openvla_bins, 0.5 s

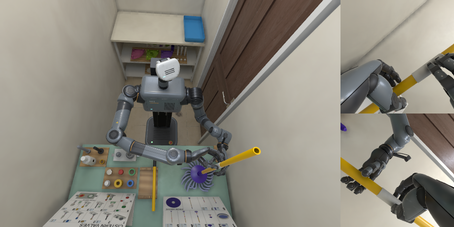R 231 252 707, 78 55 -28, 62 -69 36, 16, tips 17 35 122, 25 67 124, 6 68 124, -14 66 120. L 239 305 796, -83 48 -29, -56 -75 35, 36, tips 17 -20 124, 26 -73 125, 6 -73 124, -15 -73 121. Base. Camera 2051, 6 -44 -90

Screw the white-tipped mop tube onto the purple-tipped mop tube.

128 128 128 128 128 128 3 128 128 128 128 128 128 128 128 128 128 128 128 130 127 129 128 128 128 95 128 128 128 128 128 128 128 128 128 128 128 128 128 128 128
